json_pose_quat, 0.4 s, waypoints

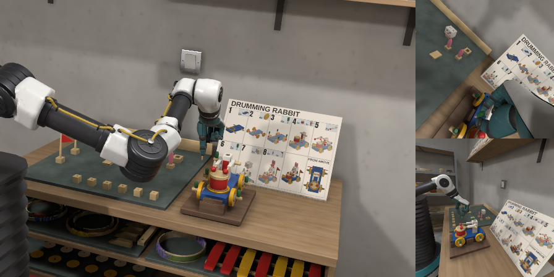R 477 -522 186, -7 -2 -100, 99 11 -7, 2, tips 15 33 124, 16 57 126, 6 44 72, -10 41 64, -21 39 58. Base. Camera -859 -894 690, 92 25 -32, 29 -95 9
{"arm": {"position": [0.477, -0.522, 0.186], "rotation": [0.021, -0.665, -0.746, 0.030], "gripper": 0.002, "thumb": [0.015, 0.033, 0.124], "index": [0.016, 0.057, 0.126], "middle": [0.006, 0.044, 0.072], "ring": [-0.010, 0.041, 0.064], "little": [-0.021, 0.039, 0.058]}, "base": [0.000, 0.000, 0.000]}

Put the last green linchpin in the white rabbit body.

{"arm": {"position": [0.497, -0.620, 0.215], "rotation": [0.037, -0.712, -0.699, 0.053], "gripper": 0.000, "thumb": [0.015, 0.035, 0.124], "index": [0.016, 0.054, 0.124], "ring": [-0.010, 0.040, 0.065]}}
